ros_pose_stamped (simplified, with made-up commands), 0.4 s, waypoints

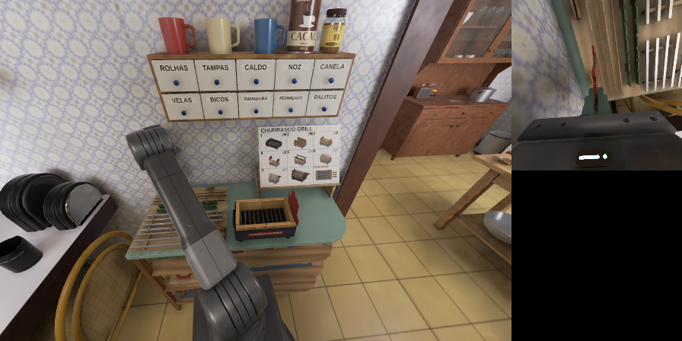R 736 256 172, 2 0 -100, -96 28 -2, 4. Base. Camera -82 -18 749, 77 -18 -61, -23 -97 0
pose: {position: {x: 0.7362, y: 0.2565, z: 0.1718}, orientation: {x: -0.601, y: 0.799, z: -0.006, w: 0.005}}
gripper: {position: 0.0039}
base: {forward: 0.0000, left: 0.0000, turn_left: 0.000}

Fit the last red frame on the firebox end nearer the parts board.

pose: {position: {x: 0.6412, y: 0.1801, z: 0.1961}, orientation: {x: -0.409, y: 0.912, z: -0.030, w: 0.012}}
gripper: {position: 0.0000}
base: {forward: 0.0001, left: 0.0002, turn_left: 0.000}
